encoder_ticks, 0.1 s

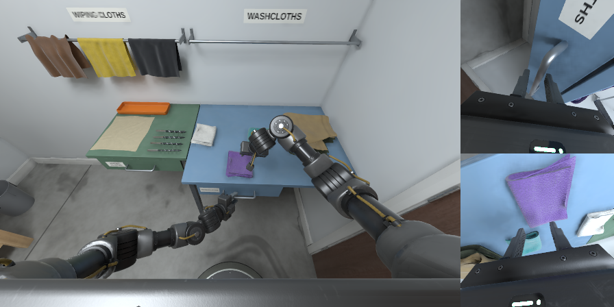R joints 49 11 -43 80 -83 -62 129, 621 -88 900, 44 11 -89, 4 99 14, 50. L joints 23 15 -84 75 24 -21 -31, 492 -25 716, 70 -52 -49, 57 -1 82, 31. Torso joints 813. Base. Head 0 50. Camera 127 0 1504, 64 0 -77, 0 -100 0
2608,2169,1556,2961,1104,1341,3512,50,2314,2216,1090,2901,2318,1807,1693,31,813,0,0,2048,2048,2620

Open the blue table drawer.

2608,2169,1556,2961,1104,1341,3512,50,2318,2210,1093,2888,2311,1810,1698,31,813,0,0,2048,2049,2620
